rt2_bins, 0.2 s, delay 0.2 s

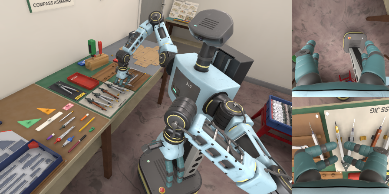R 290 -400 35, -1 -1 -100, 81 59 -2, 13, tips 19 -14 109, 19 14 109, -19 14 109, -19 -14 109. L 369 290 224, 1 0 -100, 0 -100 0, 112, tips 19 66 131, 19 -66 131, -19 -66 131, -19 66 131. Base. Camera 597 520 731, -37 -69 -62, -91 39 11

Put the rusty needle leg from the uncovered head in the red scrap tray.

0 141 139 125 128 128 126 226 128 128 128 128 128 128 128 128 128 128 128 128 128 128 128 128 128 128 0 128 128 128 128 128 128 128 128 128 128 128 128 128 128 128
